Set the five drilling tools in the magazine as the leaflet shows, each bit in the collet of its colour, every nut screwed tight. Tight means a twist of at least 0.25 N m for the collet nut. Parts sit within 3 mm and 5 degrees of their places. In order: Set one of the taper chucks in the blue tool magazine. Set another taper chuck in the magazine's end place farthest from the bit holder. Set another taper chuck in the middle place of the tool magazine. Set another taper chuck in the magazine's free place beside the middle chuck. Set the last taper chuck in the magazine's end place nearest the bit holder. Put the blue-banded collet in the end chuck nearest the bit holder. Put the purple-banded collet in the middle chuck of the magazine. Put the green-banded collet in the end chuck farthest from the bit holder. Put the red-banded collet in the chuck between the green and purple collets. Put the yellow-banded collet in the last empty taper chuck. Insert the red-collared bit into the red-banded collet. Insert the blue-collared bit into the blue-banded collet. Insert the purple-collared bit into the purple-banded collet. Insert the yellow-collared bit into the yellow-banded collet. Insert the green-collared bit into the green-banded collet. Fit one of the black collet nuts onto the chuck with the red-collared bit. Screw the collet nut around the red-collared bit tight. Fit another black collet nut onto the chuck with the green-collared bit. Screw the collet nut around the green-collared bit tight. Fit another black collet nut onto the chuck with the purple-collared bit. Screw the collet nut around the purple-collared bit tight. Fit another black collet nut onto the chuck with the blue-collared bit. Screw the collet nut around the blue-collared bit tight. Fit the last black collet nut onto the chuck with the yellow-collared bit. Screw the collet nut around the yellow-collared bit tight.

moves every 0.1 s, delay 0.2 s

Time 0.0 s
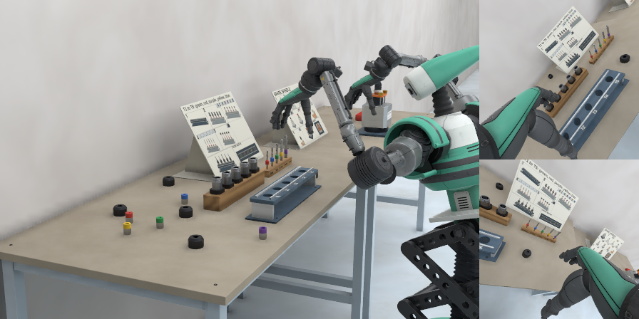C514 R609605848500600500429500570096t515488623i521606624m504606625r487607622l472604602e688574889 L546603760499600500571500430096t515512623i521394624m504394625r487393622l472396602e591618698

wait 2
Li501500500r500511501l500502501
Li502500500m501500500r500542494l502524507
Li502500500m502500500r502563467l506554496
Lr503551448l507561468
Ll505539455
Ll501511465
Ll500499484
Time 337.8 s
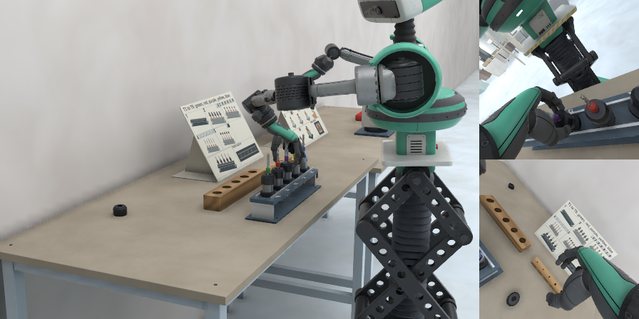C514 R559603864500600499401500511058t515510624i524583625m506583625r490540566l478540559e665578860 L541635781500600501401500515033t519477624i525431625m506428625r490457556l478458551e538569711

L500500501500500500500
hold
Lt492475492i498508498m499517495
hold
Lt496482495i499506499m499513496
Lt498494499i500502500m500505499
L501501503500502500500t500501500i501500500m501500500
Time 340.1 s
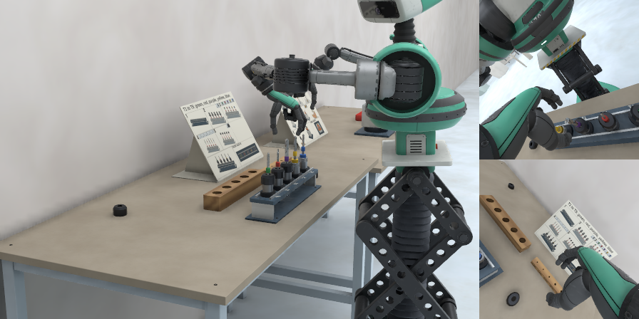C514 R559603864500600499401500512058t515510624i524583625m506583625r490540566l478540559e665578860 L541608782500600500401500517058t515489624i524417625m506416626r490461565l479461559e537557710

B499506465
B499508455
L500500499 B498509446
B498510439
B498511432
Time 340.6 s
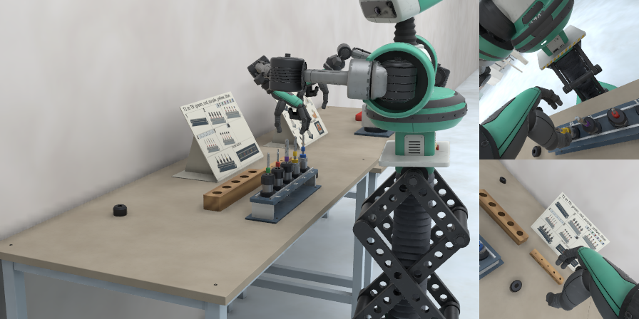C514 R570603867500600499402500520058t515510624i524583625m506583625r490540566l478540559e677578853 L545608787500600500403500525058t515489624i524417625m506416626r490460566l479461559e534557717

B498512426
B498513423
B498513421
B498513419
B498513419
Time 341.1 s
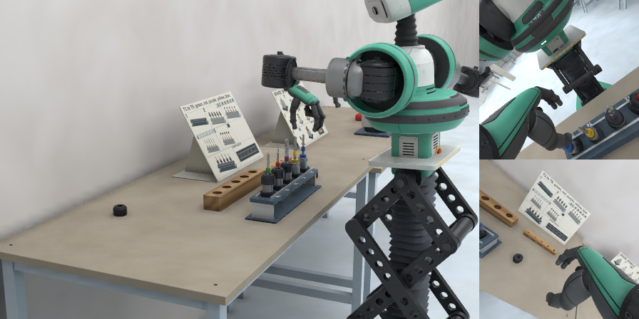C514 R606603871500600499411500546058t515510624i524583625m506583625r490540566l478540559e703578830 L559609801500600500414500551058t515489624i524417625m506416626r490460566l479461559e530557735

B498513422
B498512426
B498512430
B498511436
B498509444
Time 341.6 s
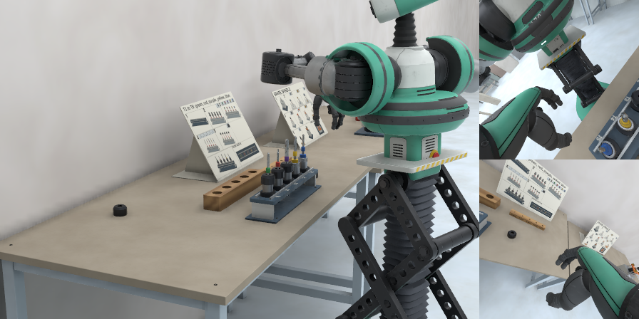C514 R643603864500600499429500570058t515510624i524583625m506583625r490540566l478540559e724578797 L578608810500600500432500573058t515489624i524417625m506416626r490460566l479461559e530557756

B499507453
B499506462
B499505471
B499503482
B500501492
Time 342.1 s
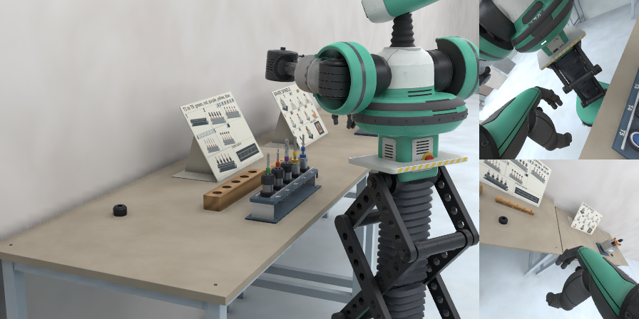C514 R666603854500600499444500583058t515510624i524583625m506583625r490540566l478540559e732578772 L592608814500600500448500585058t515489624i524417625m506416626r490460566l479461559e534557770

hold
hold
hold
hold
hold
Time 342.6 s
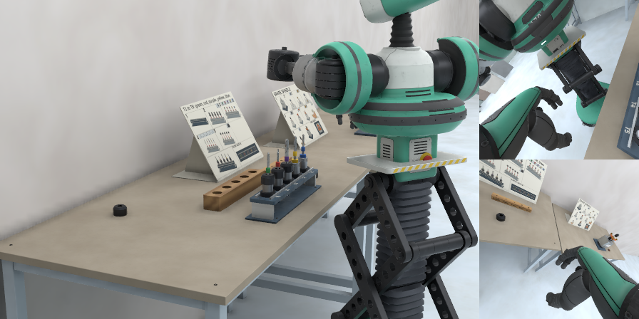C514 R670603852500600499447500585058t515510624i524583625m506583625r490540566l478540559e733578767 L594609814500600500451500587058t515489624i524417625m506416626r490460566l479461559e535557772

L499498501500492500500
L497497504500484500500
L495501508500481500500
L493507512500481500500
L491513515500481500500e492505496
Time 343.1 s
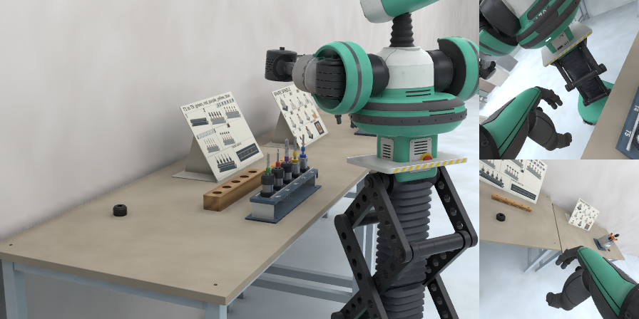C514 R670603852500600499446500584058t515510624i524583625m506583625r490540566l478540559e733578768 L594608815500600500444500583058t515489624i524417625m506416626r490460566l479461559e533557771

L490518516500481500500e493505496
L490520517500481500500
L490520518501481500500
L489521518501481500500
L488520518500481500500
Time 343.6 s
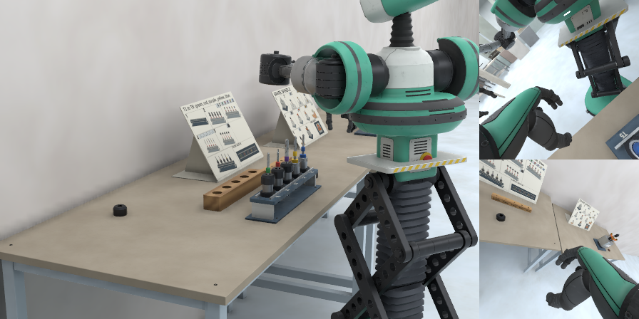C514 R670603852500600499446500584058t515510624i524583625m506583625r490540566l478540559e733577768 L589615823500600499417500555058t515489624i524417625m506416626r490460566l479461559e529560769

L489520518500481500500
L490520519501481500500
L490520518501481500500e497506498
L489520518501481501500
L489520518501481501500
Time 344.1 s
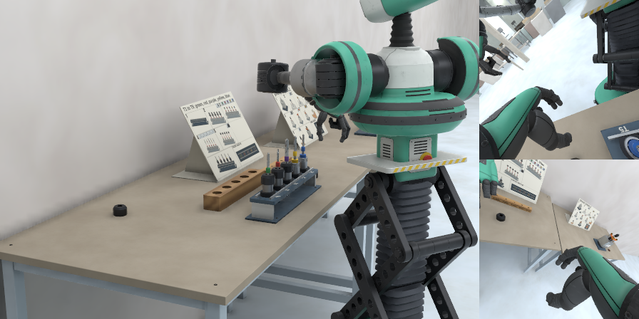C514 R670603852500600499446500584058t515510624i524583625m506583625r490540566l478540559e733578768 L584626833500600499403500522058t515489624i524417625m506416626r490460566l479461559e527566767

L490520518501481500500
L489520518501481500500
L489520518500481500500
L490521518500481500500
L490520519501481501500
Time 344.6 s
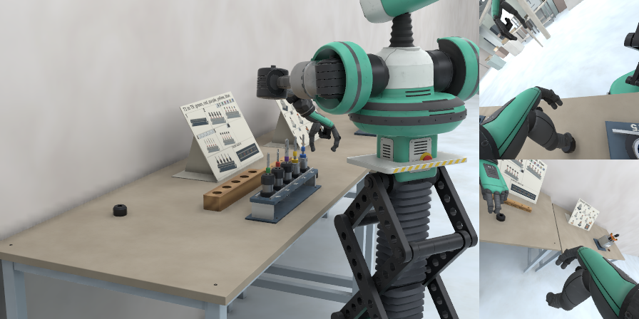C514 R670603852500600499446500584058t515510624i524583625m506583625r490540566l478540559e733578768 L578637843500600500401500487058t515489624i524417625m506416626r490460566l479461559e527571767

L490520518501481501500e505505501
L491519516501481500500e504504501
L493517513501481500500
L495515509501481500500
L497511505501481500500
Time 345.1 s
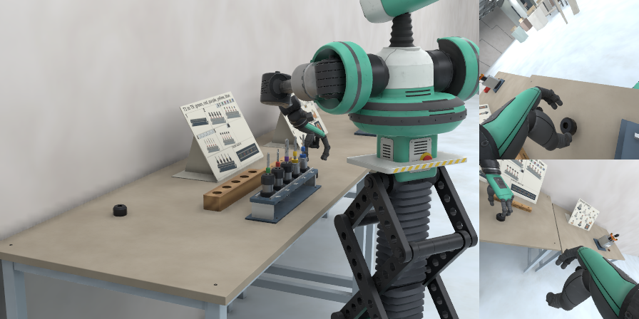C514 R670603852500600499446500584058t515510624i524583625m506583625r490540566l478540559e733578768 L573648853500600499412500453058t515489624i524417625m506416626r490460566l479461559e531575768

L498508502501483500500
L499504501501489500500
hold
hold
hold
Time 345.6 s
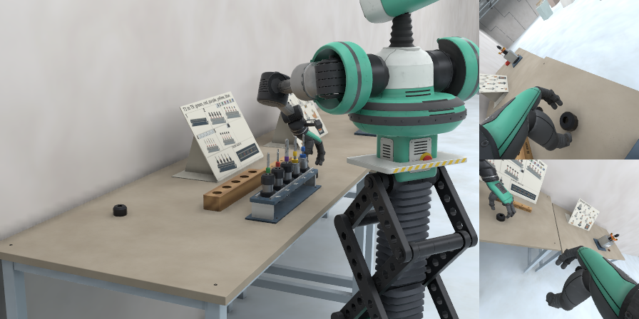C514 R670603852500600499446500584058t515510624i524583625m506583625r490540566l478540559e733578768 L571654856500600500431500428058t515489624i524417625m506416626r490460566l479461559e529575766

L501510500499500501500t500497500i500503500m500503500
L501519501t500495500i500505500m500505500
L501518501t500495500i500505500m500505500
L500512500t500496500i500505500m500506500
Lt500496500i500505500m500506499
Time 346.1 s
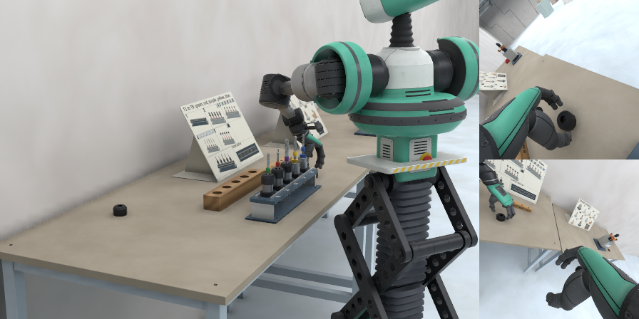C514 R670603852500600499446500584058t515510624i524583625m506583625r490540566l478540559e733578768 L572658856500600499431499428053t515487624i524419625m506419626r490460566l479461559e531577767

Lt500496500i500505500m500506500
L500500500t500496500i500505500m500505500
Lt500496500i500505500m500505500
L500500500t500499500i500505500m500499500
Lt501491498i499503499m500504498r500500499
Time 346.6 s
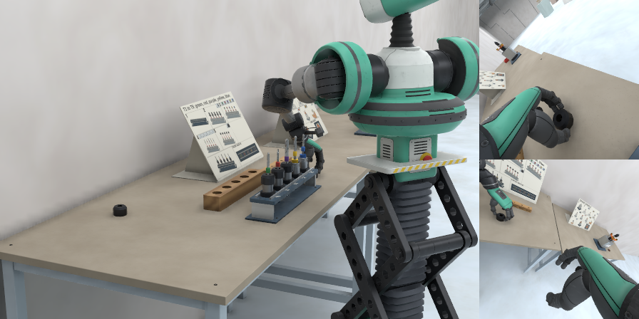C514 R670603852500600499446500584058t515510624i524583625m506583625r490540566l478540559e733578768 L572661856500600499431499428041t515482624i524426625m506426626r490460566l479461559e532580767

L500499500t501481496i499507498m500509497r500500497l500500497
L500495500l501500497
L500488500r500500497e495487501
L499475499500494500500t501483496i499509498m500510497r500500497l501499498
L499463497500487500500t502481496l500500498
L497455492500485500500t502479495i498511498m499512497r500500497l500500498e478453493
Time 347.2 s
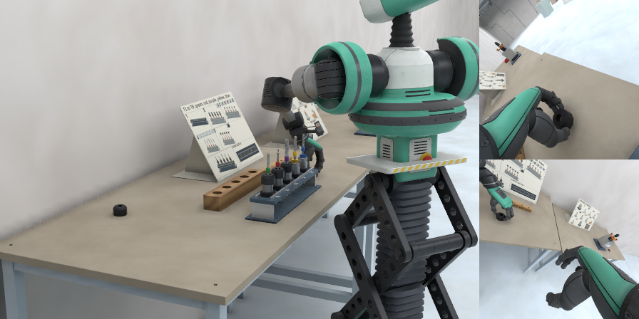C514 R670603852500600499446500584058t515510624i524583625m506583625r490540566l478540559e733578768 L572659857500600499431499428036t515479624i524428625m506428625r490460563l479461557e531577767

L496452486500485500500t502476494i498512498m499513496r500500497l500500498
L495453480500484499500t502475493i498512497l500499498
L493456476499484499500r499499498l500499498e483450480
L491459472499484499500l500499498e480465476
L490460470499484500500e479469471
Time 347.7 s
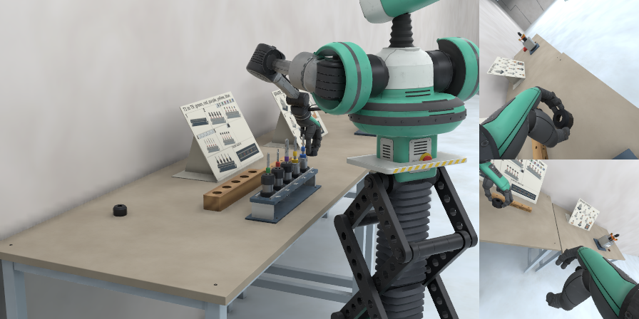C514 R669603852500600499446500584058t515510624i524583625m506583625r490540566l478540559e733578768 L569637851499600500452500412035t515479624i524429625m506429625r491460559l479460553e522551764

L490463467499484500500r500499499l500499499e483470471
L489465465499484500500e485471469
L489467464499484500500e486474467
L488471463499485500500t501475493r500499499e487480467
L488484463499485500500e488487470
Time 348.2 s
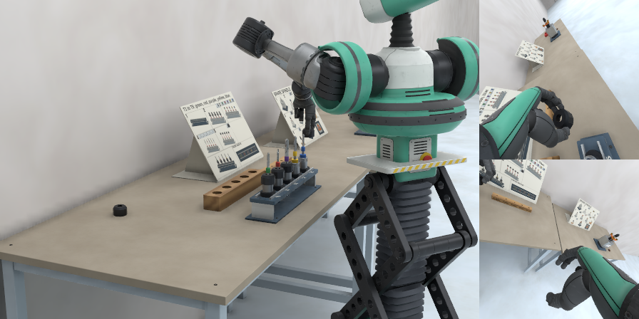C514 R669603852500600499446500584058t515510624i524583625m506583625r490540566l478540559e733578768 L564619836500600500478500403035t515479624i524429625m506429625r490459557l478459551e512533748

L489498466499485500500e486502477
L492516479499490500500e488517492
L496528493
L499534500
L501532501499500501500
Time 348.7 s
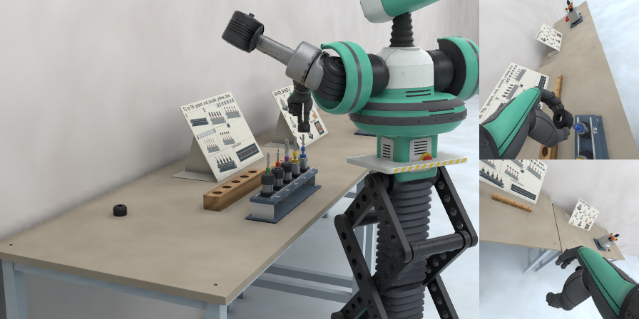C514 R670603852500600499446500584058t515510624i524583625m506583625r490540566l478540559e733578768 L558612817500600501506500400035t515479624i524429625m506429625r490458556l478458551e504531735

L501524499
L500515499
L499507499
hold
L500499500
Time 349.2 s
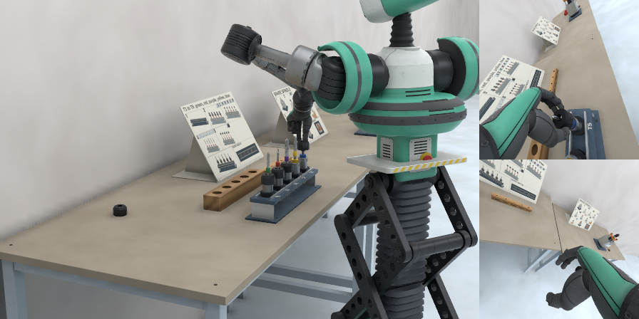C514 R670603852500600499446500584058t515510624i524583625m506583625r490540566l478540559e733578768 L558627817500600499506499400035t515479624i524429625m506429625r490458556l478458551e504539740

hold
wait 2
L500500500
L500503499
L500505499
L500506499
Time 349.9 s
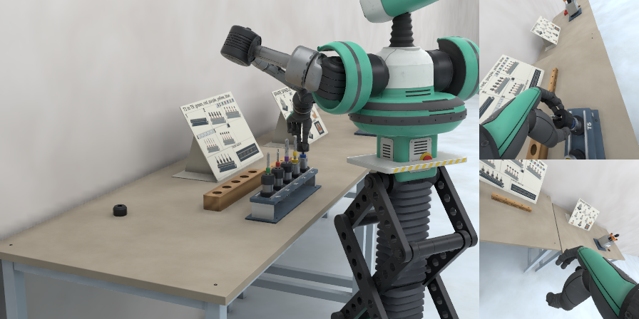C514 R670603852500600499446500584058t515510624i524583625m506583625r490540566l478540559e733578768 L558628817500600499506499400035t515479624i524429625m506429625r490458556l478458551e503540740

L501505499e498507500
L501505499e497509499
L500505499e497509499
L500505499e498508500
L500504499
